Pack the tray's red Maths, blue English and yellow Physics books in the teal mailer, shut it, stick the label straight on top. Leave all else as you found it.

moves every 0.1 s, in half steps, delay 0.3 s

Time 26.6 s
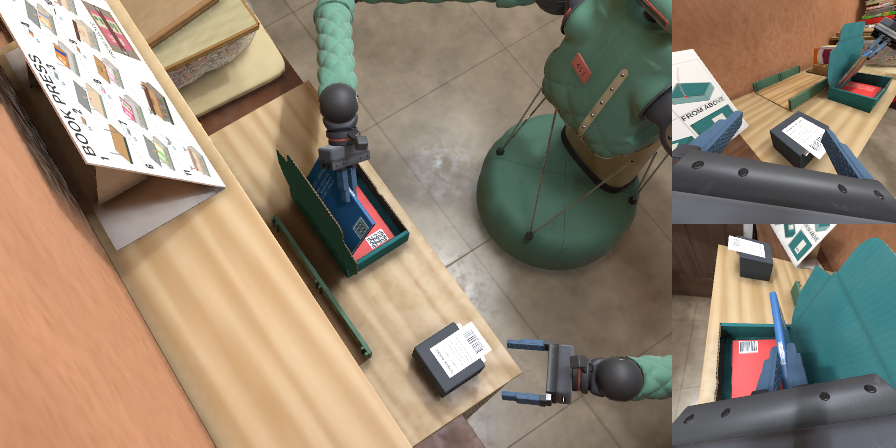C569 R498906417510563423426453452010e498915578 L578900323404526514522531593110e745934338

R499510502500500500505
R499502502500500500530
hold
hold
hold
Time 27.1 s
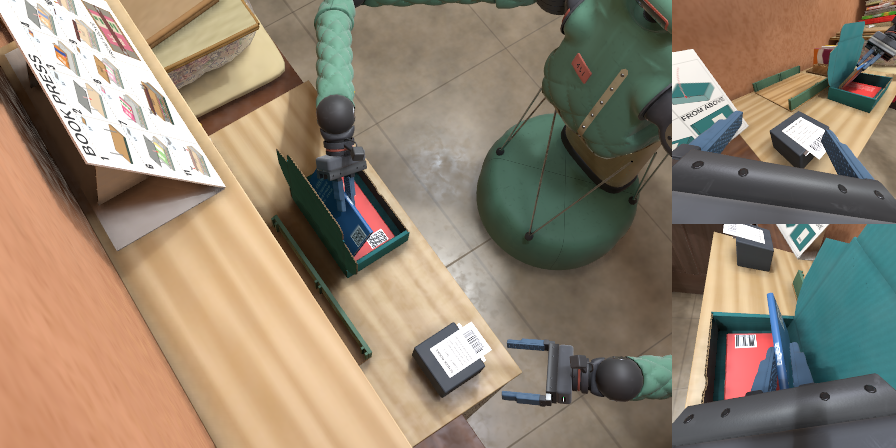C569 R497914417510563423426454452020e499920578 L578900323404526514522531593110e745934338

hold
hold
R501498502500500500516
R501504502
R505512505500500500514
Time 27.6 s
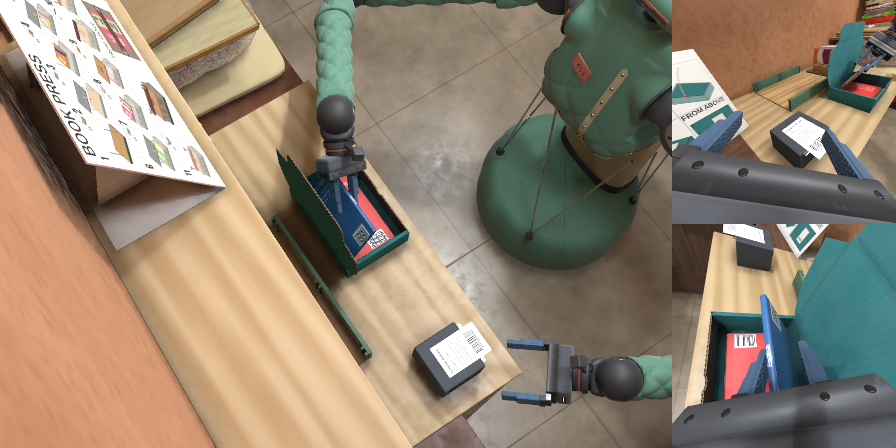C569 R497915417510563423426454452040e499920578 L578900323404526514522531593110e744934338

R512524510501500498500
R519536516504500495511
R520544516507500491500
R520544516508500488503
R519544514509500484500
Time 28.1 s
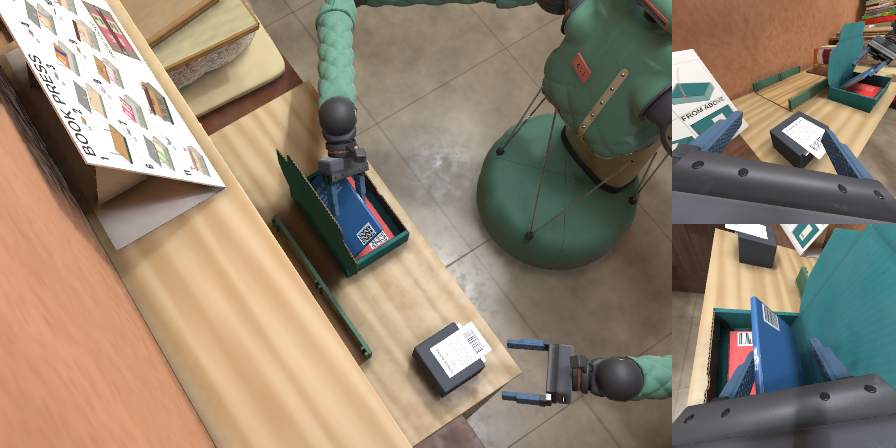C569 R499919418511564424425455451080e499921579 L578900323404526514522531593110e744934338

R515540513511500484500e502512494
R510532509508500488500e500506492
R508524508505500491500e502510494
R505512505504500495500
hold
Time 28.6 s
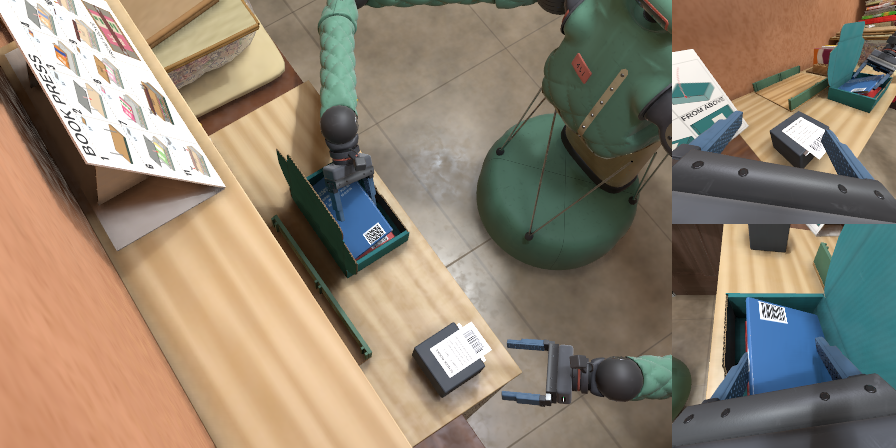C569 R503931421519568429420469448084e500926581 L578900323404526514522531593110e744934338

hold
hold
R503490503
R505478505
R508460508
R511444511
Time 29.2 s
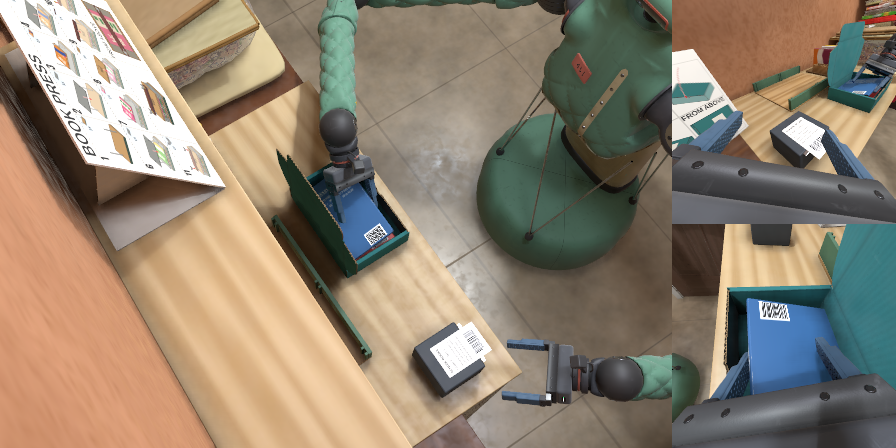C569 R504933421522569431420472447084e500926582 L578900323404526514522531593110e744934338

R512434516498500501500
R509432521497504503495
R494444528494508507500
R477458537489512509489
R458480546484516514500
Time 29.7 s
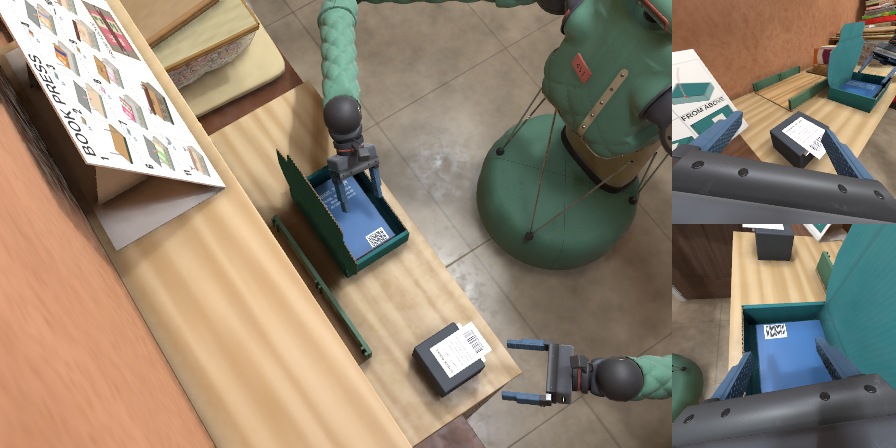C569 R506921424521568430419471448084e500922582 L578900323404526514522531593110e744934338

R444492553481520517494
R436498553482522520500
R433498554484524520493
R431498554484526520500e524504565
R429496555484526519493e523500558
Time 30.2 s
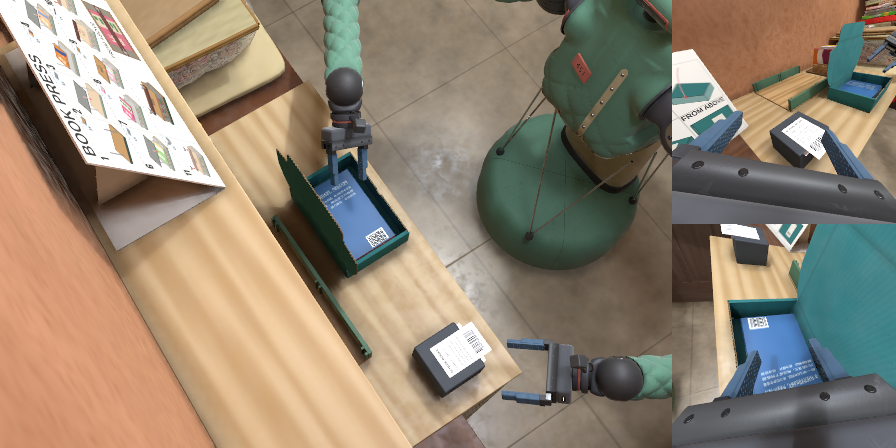C569 R496914435501560420418455465067e502919597 L578900323404526514522531593110e744934338

R423492553489528518500
R417490552489530518492
R414488542491532516500
R407486535492534514494
R406484526492536512500
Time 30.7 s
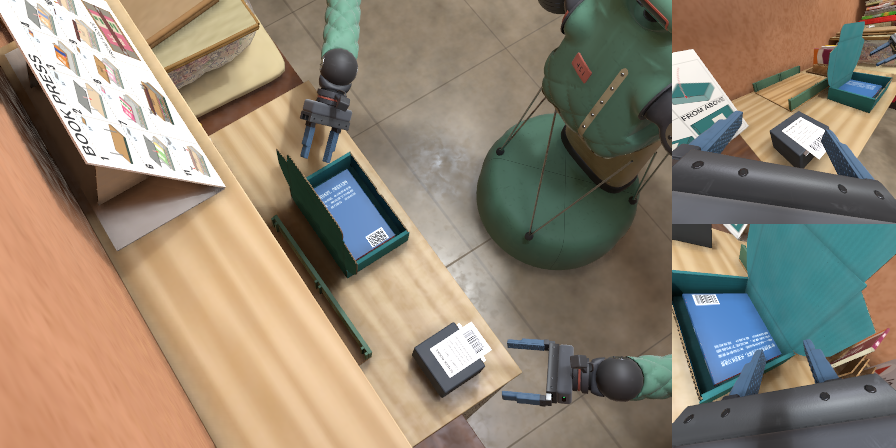C569 R474913450468546417423437494045e510920616 L578900323404526514522531593110e744934338

R405484519493536509497
R409480512495534505500
R411482507496536501500e481514449
R415480501495536496500
R418478498494534492500
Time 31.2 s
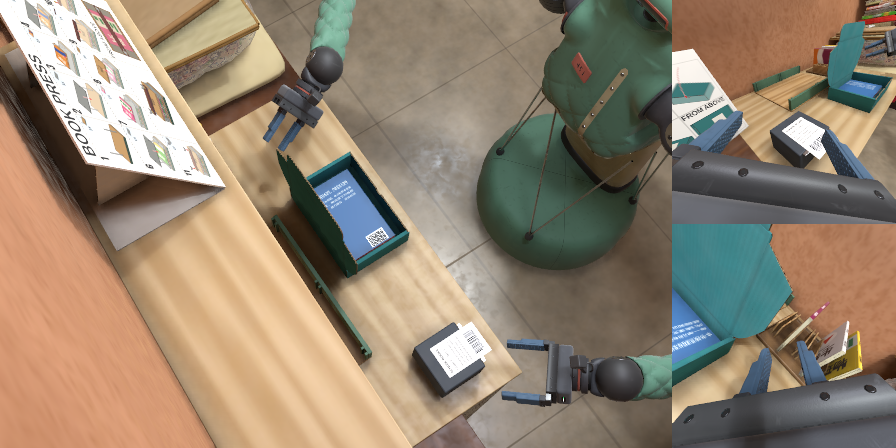C569 R451910456442538428431430519036e510923615 L578900323404526514522531593110e744934338

R419476494495534488500
R423478493494534486500
R425480492492532483500
R425480492493532481500
R428480490493530479500
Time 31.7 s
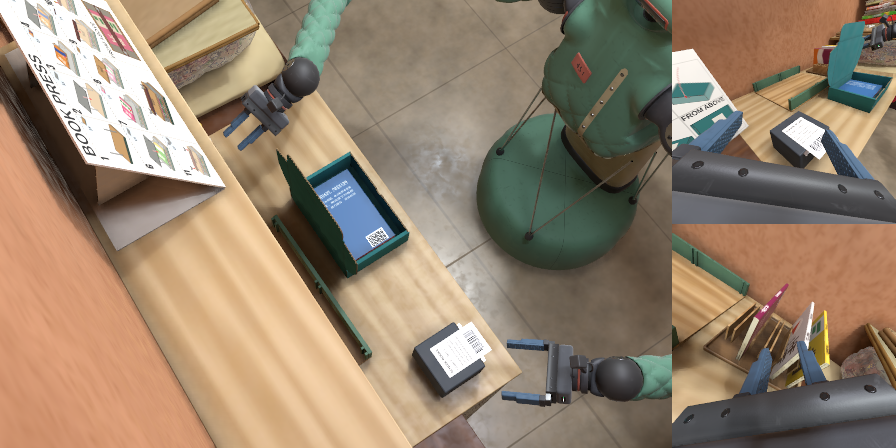C569 R428905455425539447436436543036e505925600 L578900323404526514522531593110e744934338

R427480486492530477500
R433484486490528475500
R435484486490526475500
R439484489489522474500
R443486490487520472500
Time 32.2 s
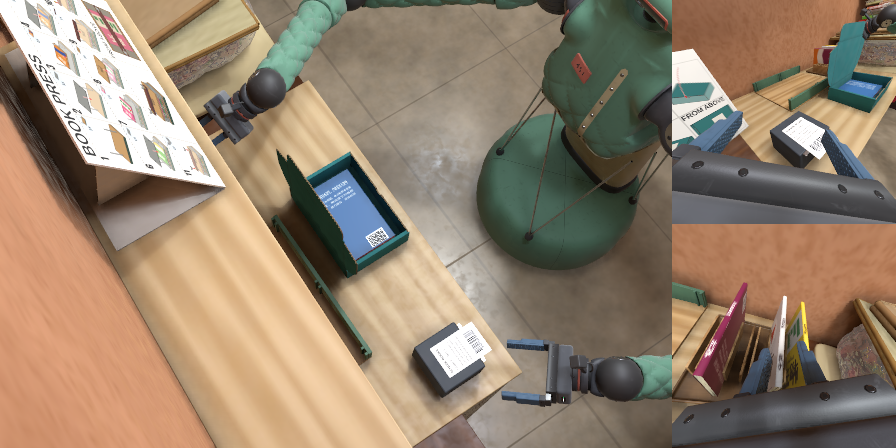C569 R408901452421551466441452565036e499923579 L578900323404526514522531593110e745934338

R445488495488516470500
R449492498486512469500
R453498504484510469500
R459502505483508470500
R467504507487504473500
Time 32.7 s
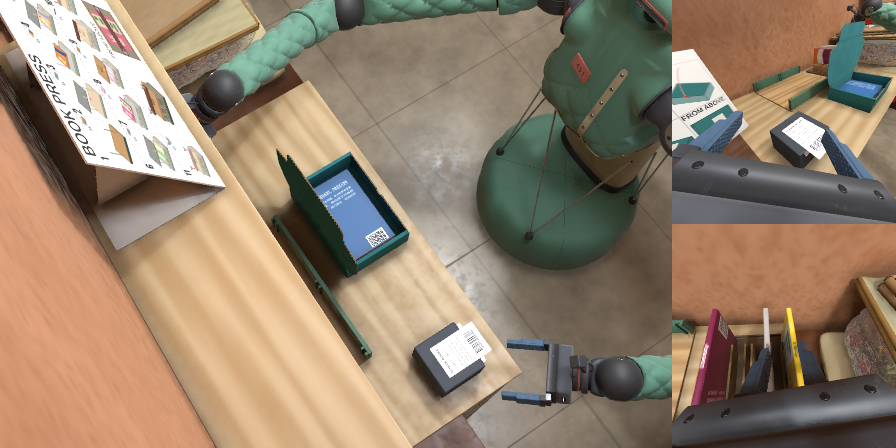C569 R391899449431567473444475579036e496915559 L578900323404526514522531593110e745934338

R478504506489502480500
R486502505493502488500
R493500504
R499496504498500499500
R501496504
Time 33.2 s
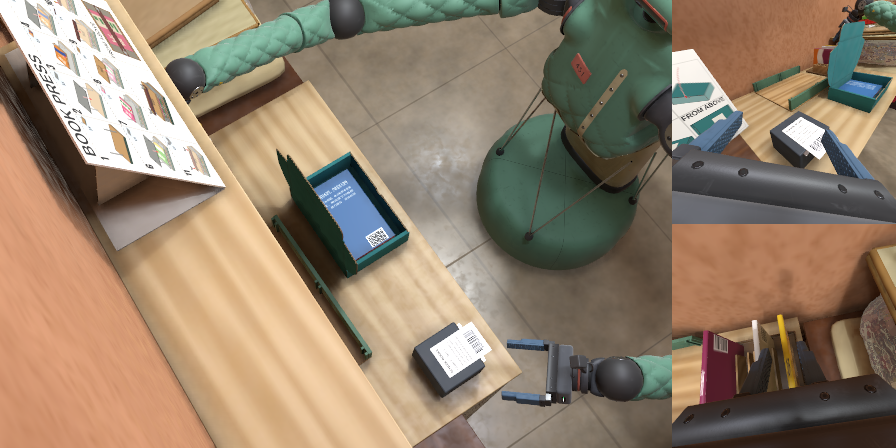C569 R381900450448579467445499584036e496907546 L578900323404526514522531593110e745934338

hold
hold
R501506502
R504520501
R504536501500502500500
R503548503
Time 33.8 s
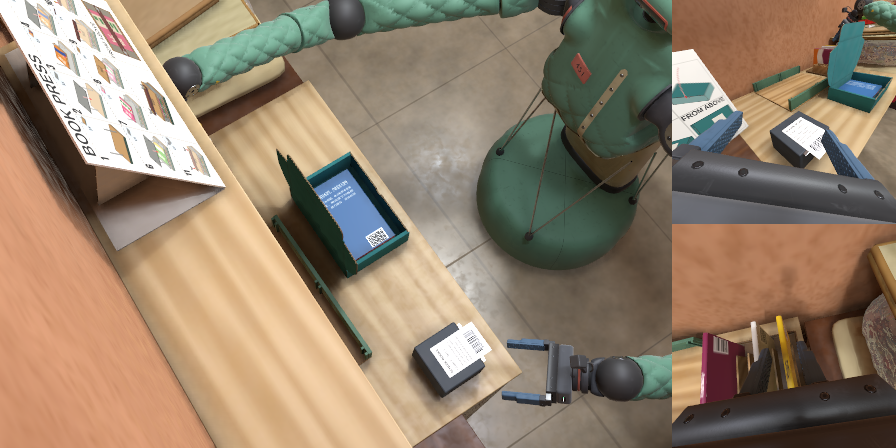C569 R381900450448579466445500584036e496907546 L578900323404526514522531593110e745934338

R503548503
R503538503500500500485
R504522501
R501510502
hold
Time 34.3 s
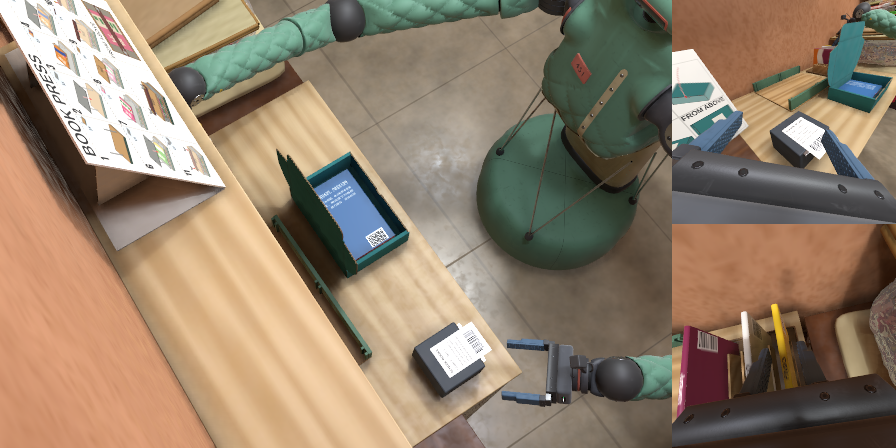C569 R381911450448579467446500584036e497914549 L577900323404526514522531593110e745934338

hold
R501496502500500500485
hold
hold
hold
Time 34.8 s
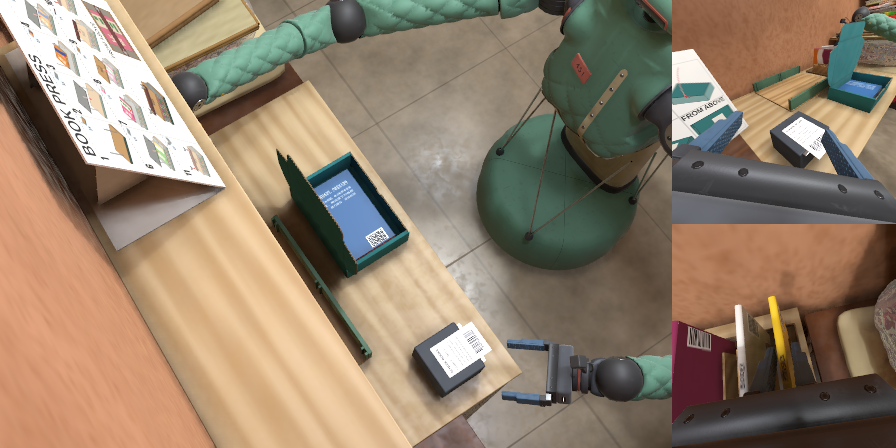C569 R381914450448579467446500584021e497915549 L578900323404526514522531593110e745934338

R501496502500500500495
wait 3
R501484502
R501470502
R503444503
R503424505
R507406506500498500500
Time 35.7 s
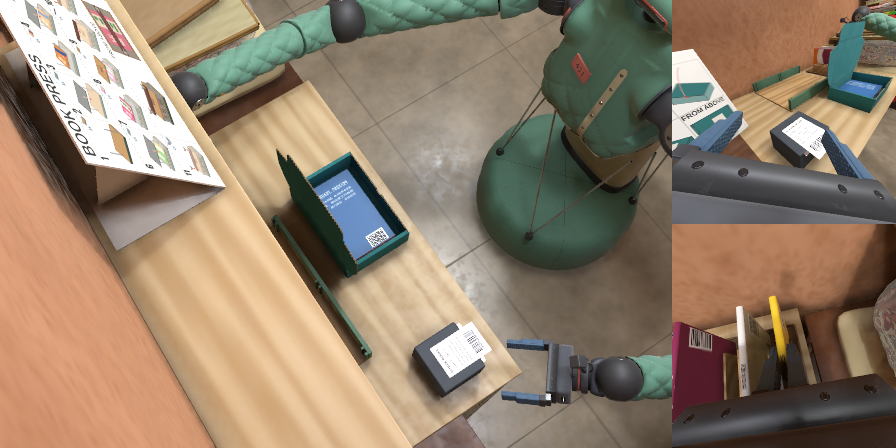C569 R381912450448579467446500584010e497914549 L577900323404526514522531593110e745934338

R514402510501496502500
R529406516503492505500
R545420525504488507500
R562430532504482509500e497504534
R574440539506478510500
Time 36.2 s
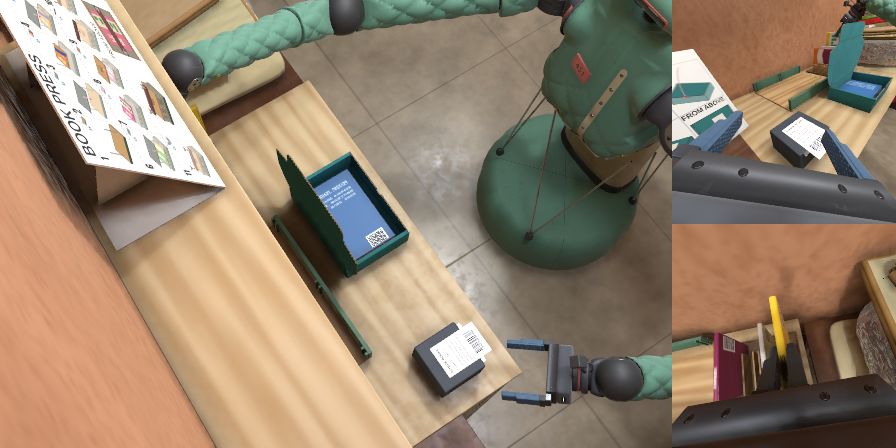C569 R383891451448579467444498583010e496903547 L578900323404526514522531593110e745934338

R583446538506474510500
R588448533506472510500
R592452528506472510500
R596458522504470509500
R595464518502470507500
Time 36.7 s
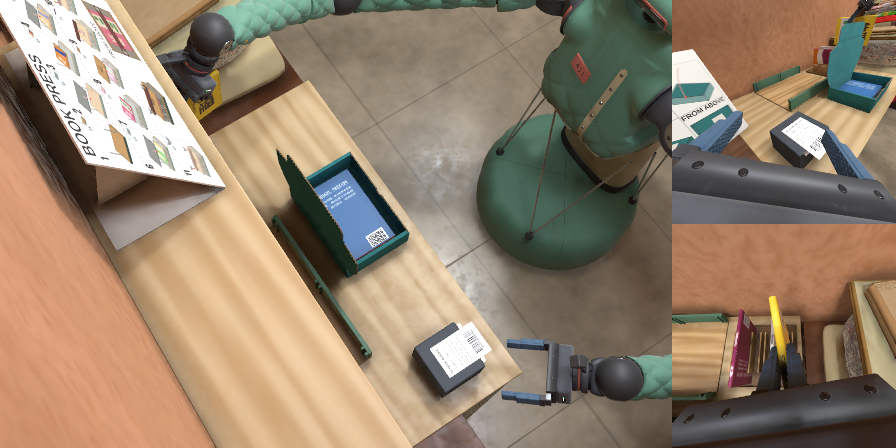C569 R402874459447575460430488571010e495903562 L578900323404526514522531593110e745934338

R599464517502470507500
R602466516504468507500e504512524
R602470514504468507500e504514522
R606472508502466507500
R608472507502466507500
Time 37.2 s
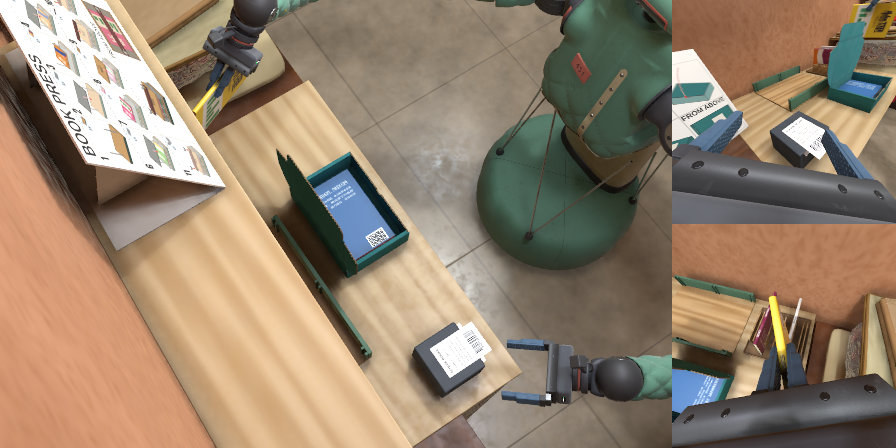C569 R431863465454572449414479547010e496906578 L578900323404526514522531593110e745934338

R607476505503466505500
R610484499504464507500
R604496491504464507500
R601506480502464507500
R593522465502466507500
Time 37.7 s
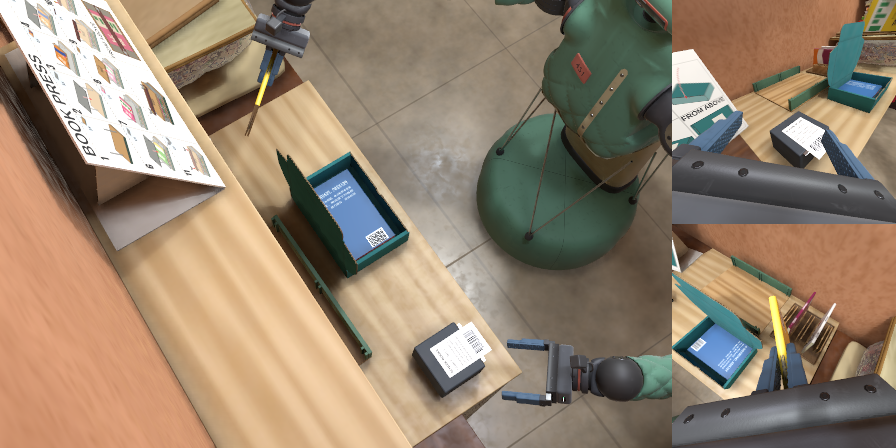C569 R460857465467571438406471518010e498907585 L578900323404526514522531593110e745934338

R583534455502468507500
R572544441500468506500
R562552434500470506500e500548454
R553556430500472508500e501548444
R550558425500472508500e502548447
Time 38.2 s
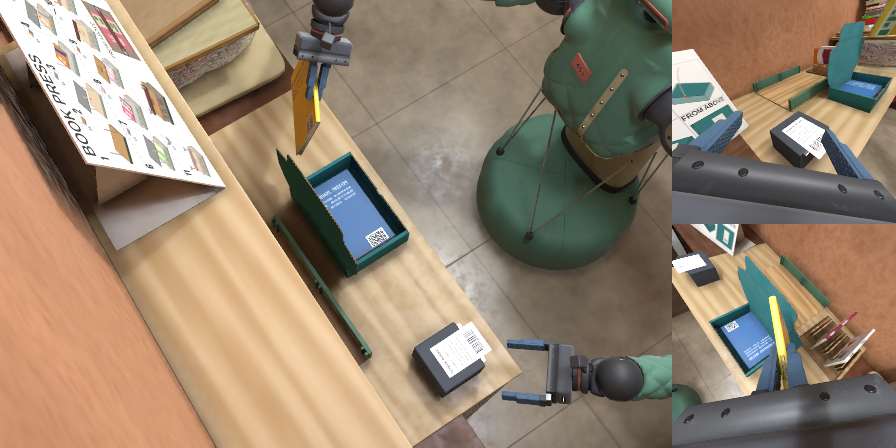C569 R483864454482571432407465488010e498913581 L578900323404526514522531593110e744934338

R544558423500472508500
R540558422500474508500
R538558421498476508500
R535554427498478508500
R527546439498480508500
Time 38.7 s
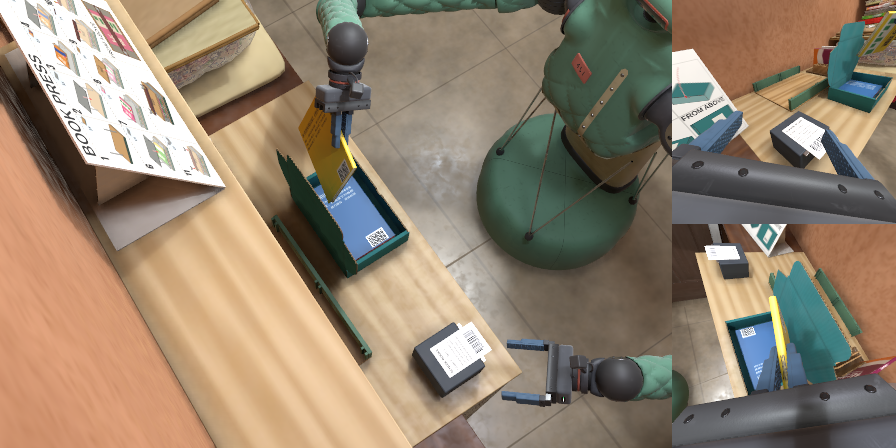C569 R496881433495570429416458465010e498924567 L578900323404526514522531593110e745934338

R519534453498484506500
R511520474499492504500
R507506490499496502500
R502498499
hold
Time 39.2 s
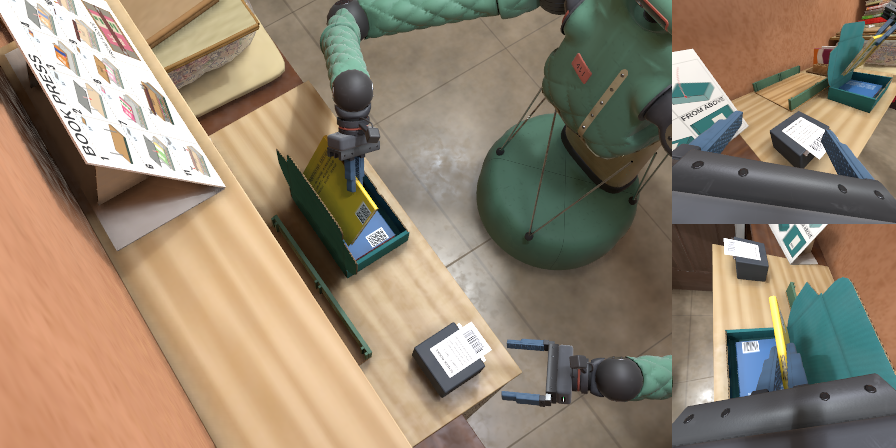C569 R502893417503569428425453452010e500931557 L578900323404526514522531593110e745934338

R501496502499500502500
hold
R499498504
R498508501
R494520498
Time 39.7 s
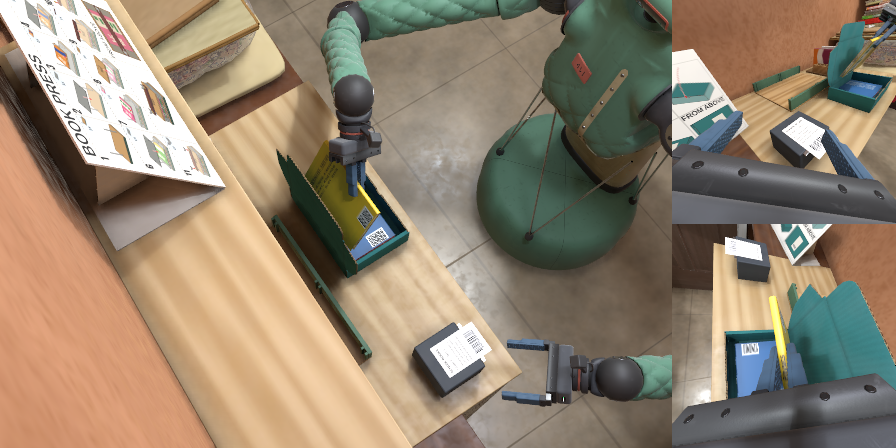C569 R503893417503569428426453452010e500931557 L578900323404526514522531593110e745934338

R490540493499502502500
R484554491
R485558494
R488552497
R494538498e509528496
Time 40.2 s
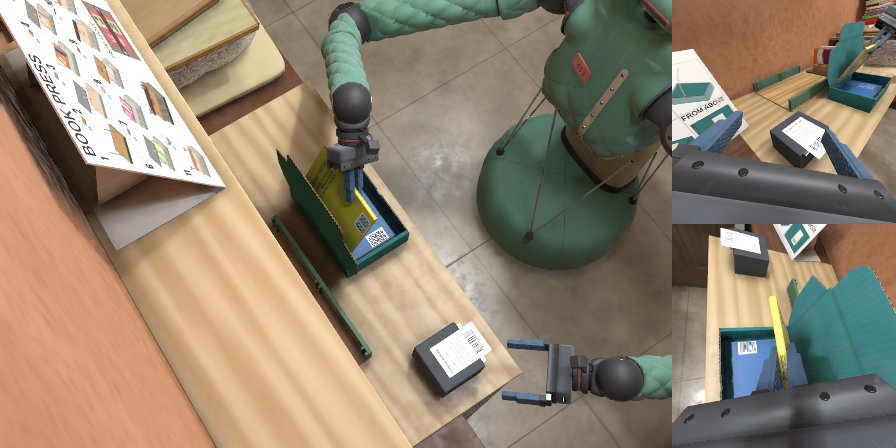C569 R500902415502569428426452452010e501935558 L578900323404526514522531593110e745934338

R496524499500500500510e508522494
R499510502500500500505
R499504504500500500522
hold
R499498502
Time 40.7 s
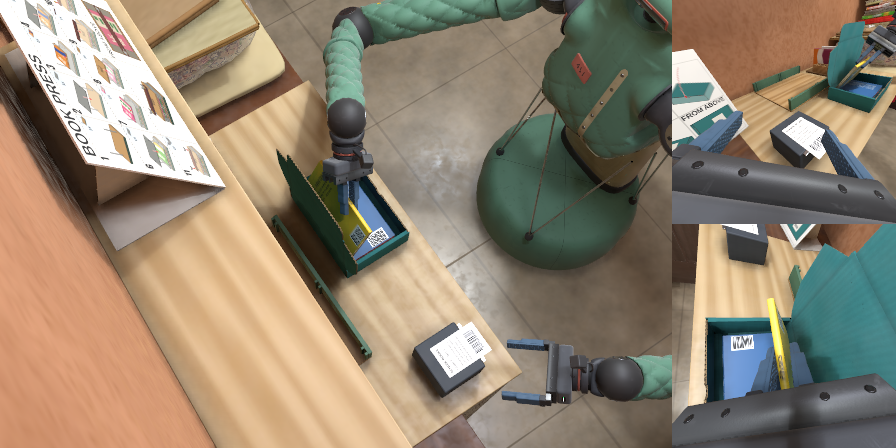C569 R498912413502569428426453452020e503941559 L578900323404526514522531593110e745934338

hold
R501498502499500502516
R501504502
R503512505500500500514
R512526510503500497500
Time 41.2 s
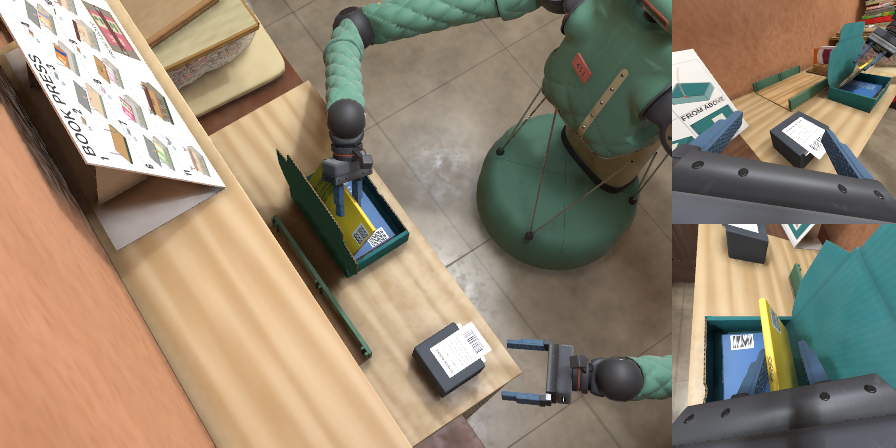C569 R498912414502569428426452452050e503941560 L578900323404526514522531593110e744934338

R519536516504500495511
R522542517505500491500
R522546517508500486500
R519542514511500484500
R514540510511500484500
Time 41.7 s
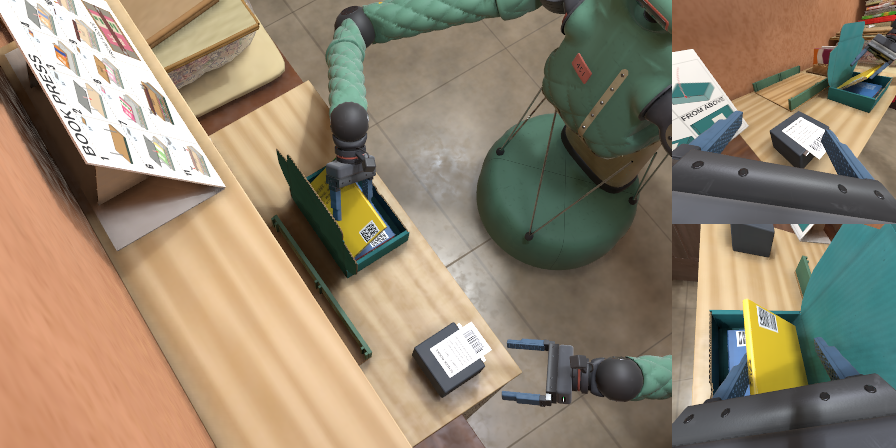C569 R501919416504571429425455452081e504944562 L578900323404526514522531593110e744934338

R512538510508500486500
R510534509508500488503
R507522506
R503510503504500495500
R501502502
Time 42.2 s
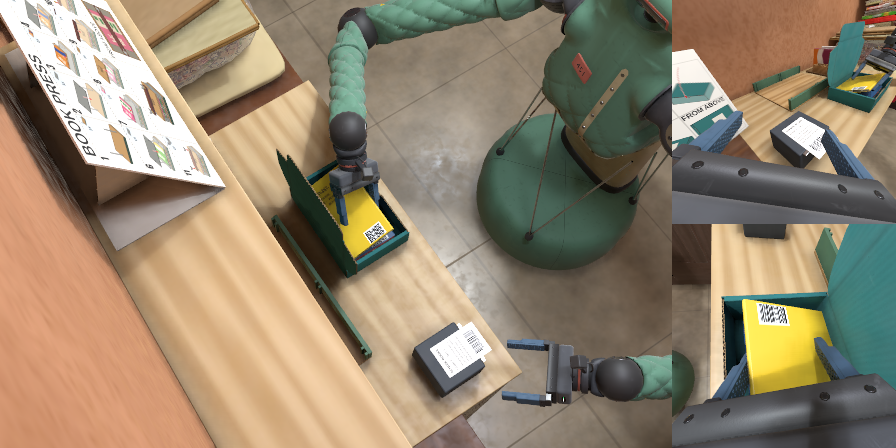C569 R505932418514576436419471448084e507949565 L578900323404526514522531593110e744934338

hold
hold
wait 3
R501490504 L497496503496500501500
R505478505 L493494504491500504496
R508460508 L488492507483500508500
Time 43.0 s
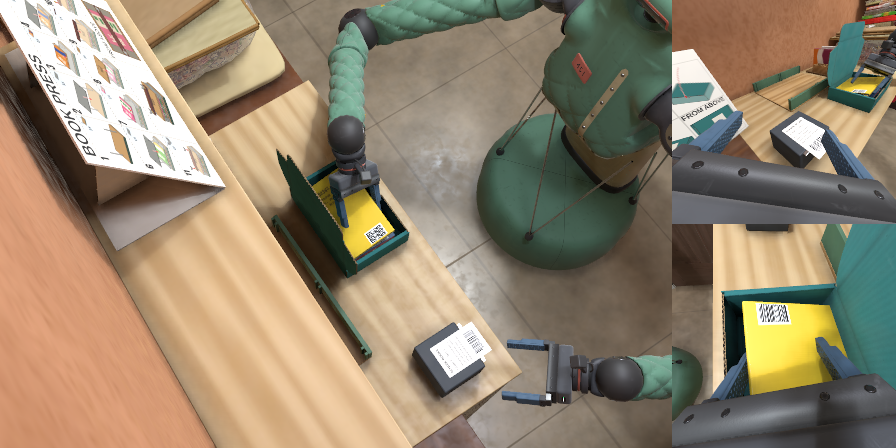C569 R506934419516576437419474448085e507950565 L578900323404526514522531593110e744934338

R512444510500500500497 L483490510476500512492
R510428515e488474482 L476488512471502515500
R507422521502500501490e486468482 L474486511469502514496
R493422531508500502500 L472488513467500516500
R476430541512502501488 L473484513467500516496
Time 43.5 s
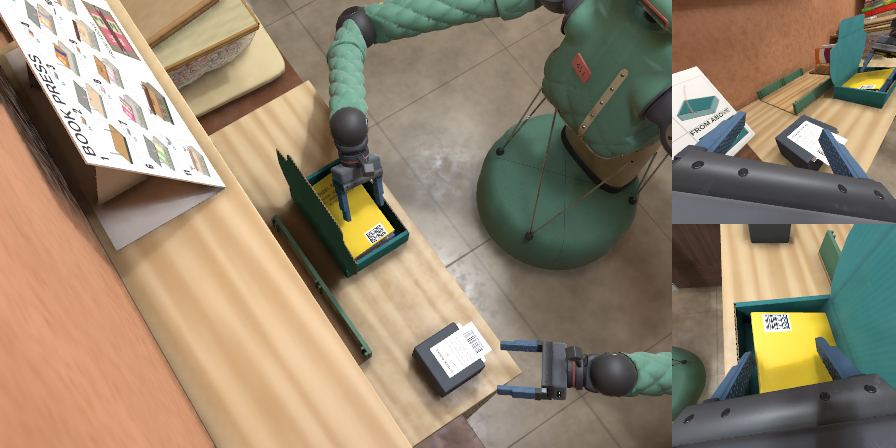C569 R508923420516576437419474448083e505945563 L573899324403520510519548586102e741938338

R456434552516502502500 L471486515467500516500
R446444560520502503488 L473486515467500516495
R441446563522504504500 L473486515467500516500
R440446560522504502488 L473486515465498515496
R438446558522504502500e486428515 L470484517465498515500
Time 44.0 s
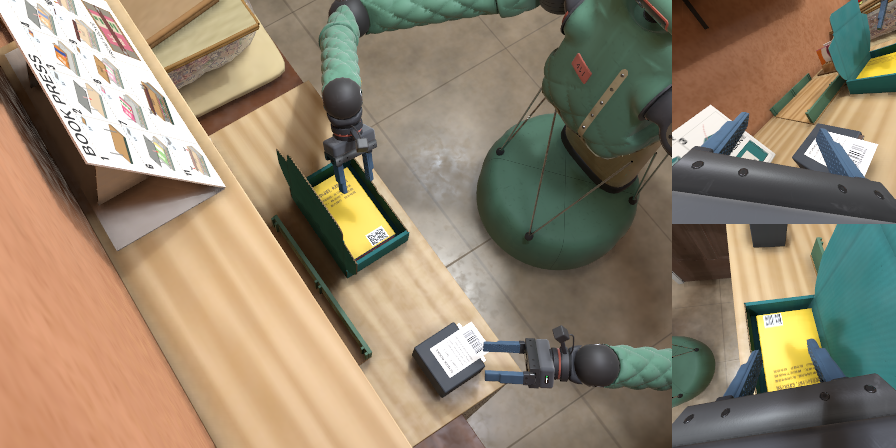C569 R501906430514583445419478446053e501933564 L566896327401510506512572568089e734944338

R437446555522504504493e484396527 L470484519465500515496
R428450549524504504500e487372532 L472484519467500516500
R421454536524502504500e492372514 L474484520467498516496
R412464519524502503500e498388485 L471484521467496516500
R413480501524502503500e500400463 L471484521467496514495
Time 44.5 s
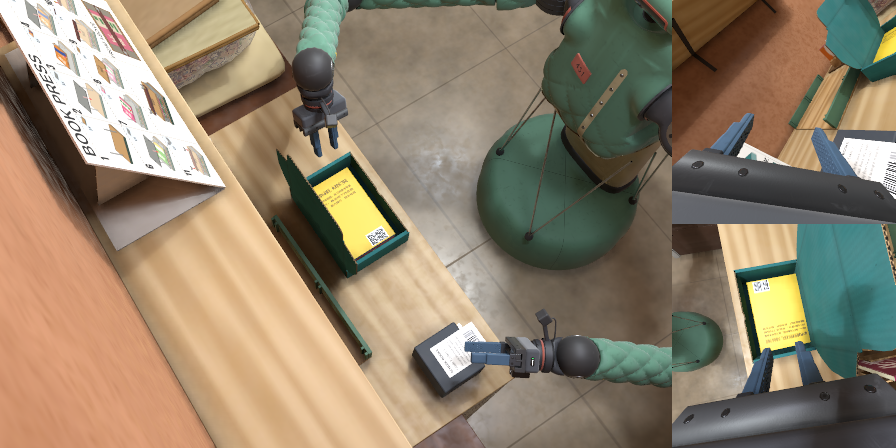C569 R482892446510593466417488446032e496904572 L557893331400496504498592538081e724952339

R420492490522502504500e503406457 L469484523465498515500
R437498489518502503500e505436454 L471482523465498515496
R462500494510502503500 L472482526465496513500
R485502496504500501500 L472482527465496513496
L471482529465496515500
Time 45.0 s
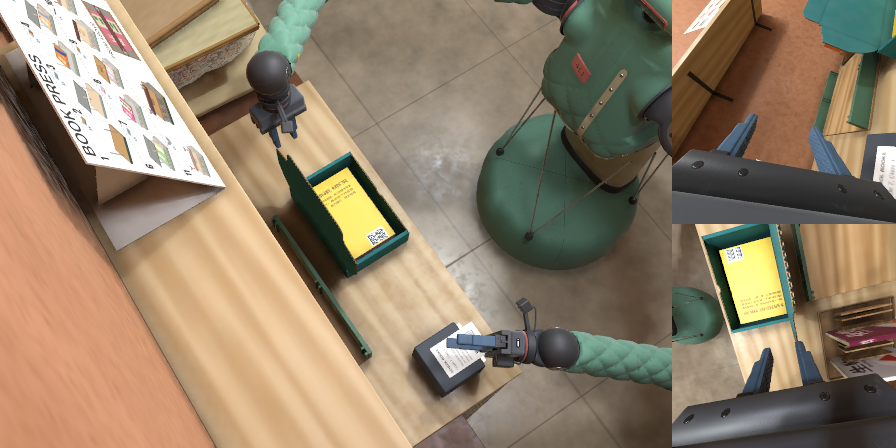C569 R461887447508598484416498445032e496880568 L549890335401485505485598509068e716956339

L471482529465496515495
R502498501499500502500 L473484530465496515500
L474482528465494515496e473476486
L474484528467494514500e473476486
L473484532467496514495
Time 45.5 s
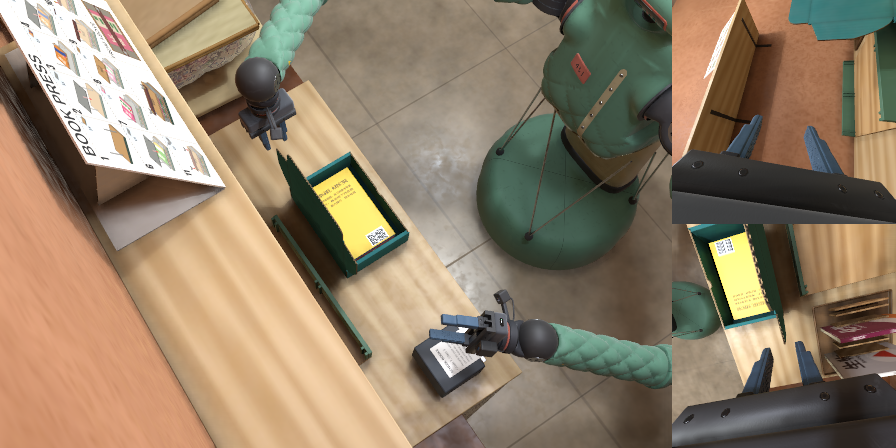C569 R458888446507599488416499446032e496876564 L541886342404474508473593476059e708956338

L475484530467494514500
L477484531467494516496
L475488530467496516500
L477486529465494515495
L479486531465494515500
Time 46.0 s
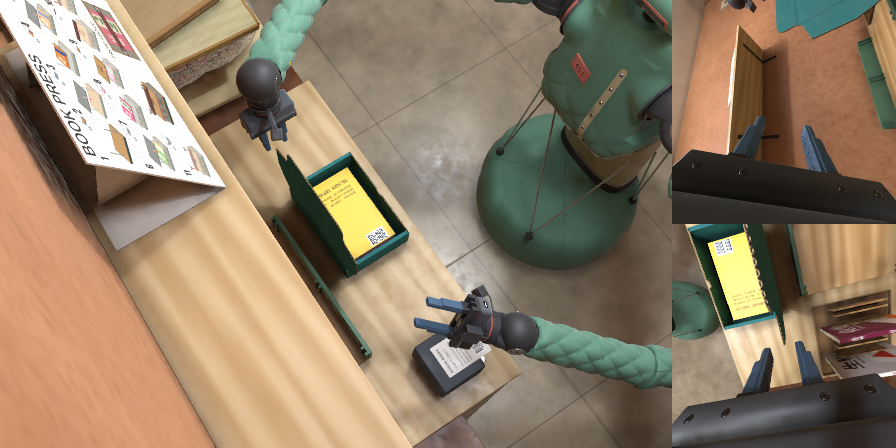C569 R458888446507599488416499445032e496876564 L533882350408463513462574444046e700950335

L479488531467496516496
L480490528466496518500
L482490528466496518496
L484492529466498518500
L484492527469498516500
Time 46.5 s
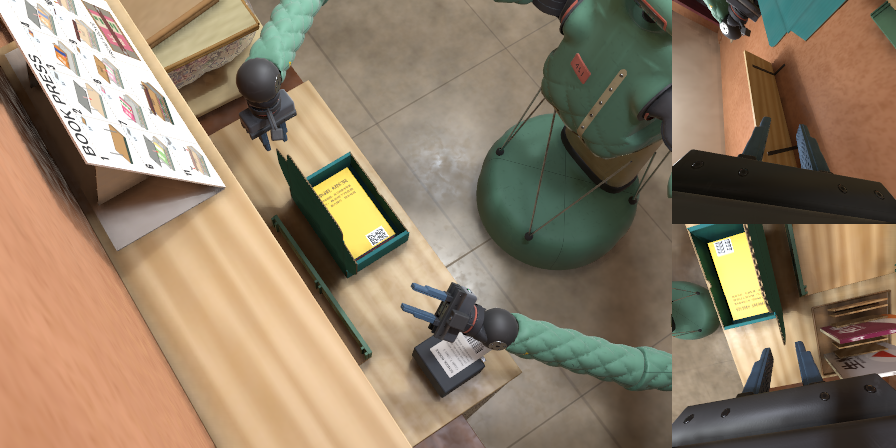C569 R458888446507599488416499445032e496876564 L527880356413456521457549424037e695943332

L487492525469498516500
L487494525466498518500
L487496523466498520500
L487496523467500520497
L490496522468500518500
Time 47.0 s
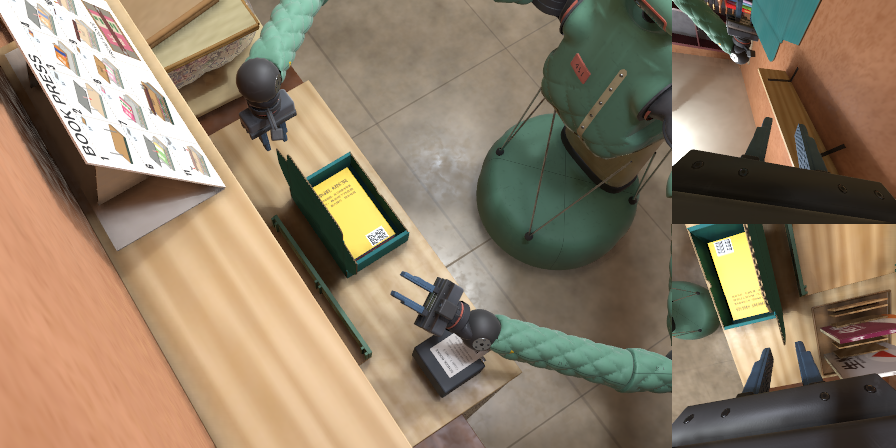C569 R458888446507599488416499445032e496876564 L522879362420450534454516413033e689936329

L490498522466500518500
L492498523466502518500
L492498521468502518500
L493498517473502515500
L494500513478502513500
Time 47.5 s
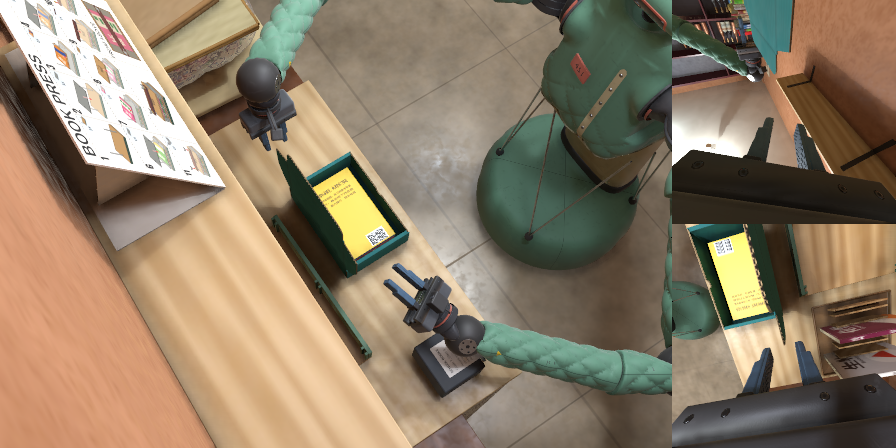C569 R458888446507599488416499445032e496876564 L519879368429450549454480413030e683930328

L497498510485500508500
L500498506493500504500
L501496504
hold
hold
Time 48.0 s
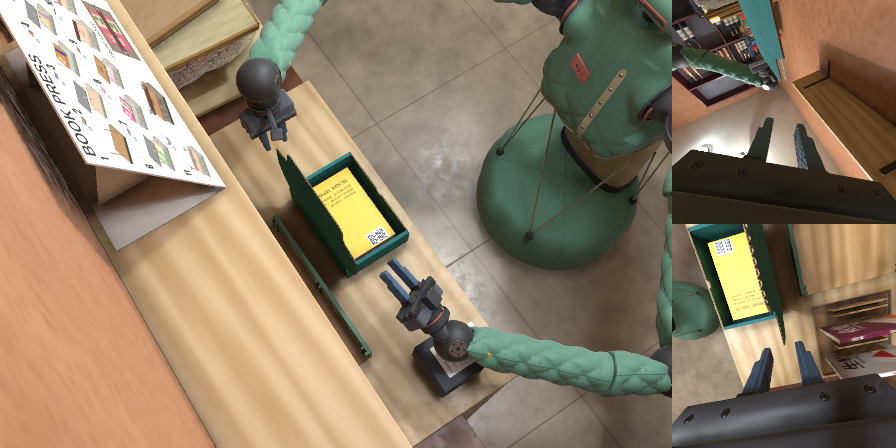C569 R458888446507599488416499445032e496876564 L517879371435453560457458420030e678926328

hold
hold
hold
L503494503
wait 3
L495494509495498503500
L489492518491498504500
L481488530484498506500
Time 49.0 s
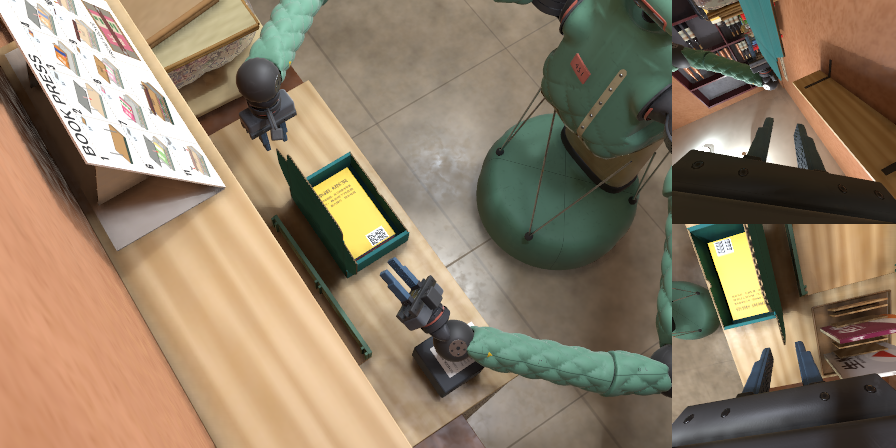C569 R458888446507599488416499445032e496876564 L518879371435453560457458420030e678926328

L474484541476496510500
L468480547470496512500
L465482551465496513500e445462503
L470482548465496513500
L473484546467496514500
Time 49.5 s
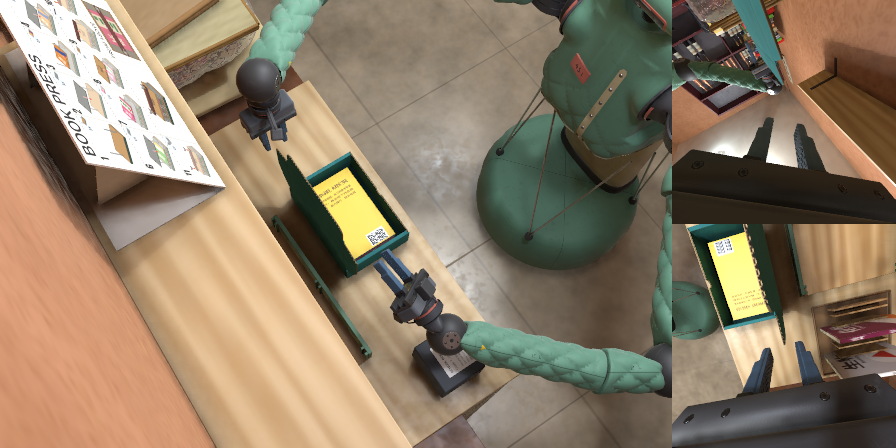C569 R458888446507599488416499445032e496876564 L513877377436457564461446425030e672923328

L475486545465498513500
L478488542466500511500
L480492536466500511500
L482494534463502513500
L485498531463502513500
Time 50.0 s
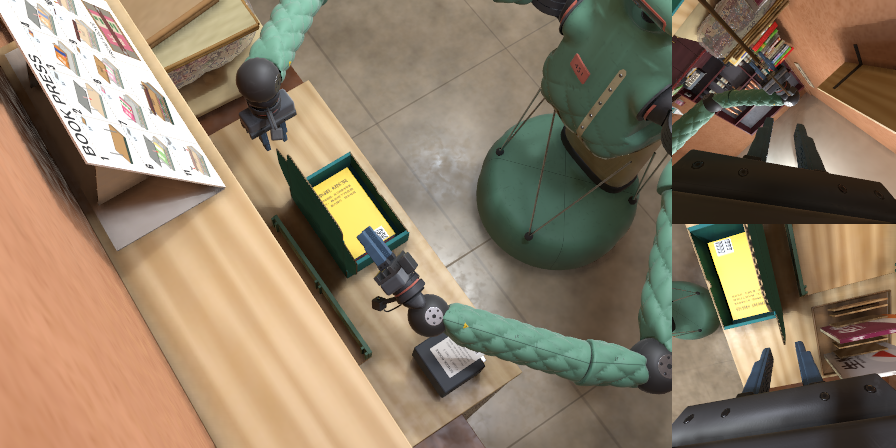C569 R458888446507599488416499445032e496876564 L505874389439471574472421446030e661913329

L488502528466502511500
L491504525466502511500
L492504521464504511500
L496506515464504511500
L499506512464506511500
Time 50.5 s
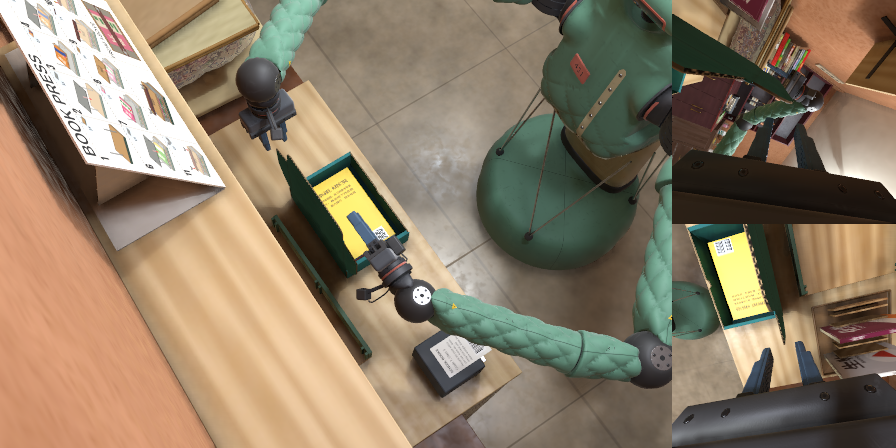C569 R458888446507599488416499445032e496876564 L500874398442490581481405475030e654901330

L504508509464506511500
L507506506464506511500
L510506503466508511500e486468506
L509506498466510511500e488468507
L512506495466510511500
